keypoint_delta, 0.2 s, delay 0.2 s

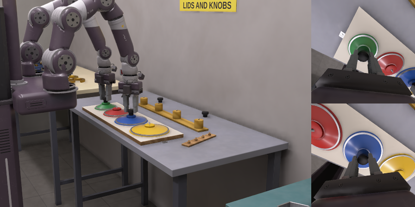R -109 444 1723, 0 100 0, 95 0 -33, 31. L -248 445 1964, 0 100 0, 81 0 -59, 31. Base. Camera 512, 0 24 97, 100 1 0

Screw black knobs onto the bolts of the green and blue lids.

R501501501505500485494500514 L501501501499500515501500484 B500500500
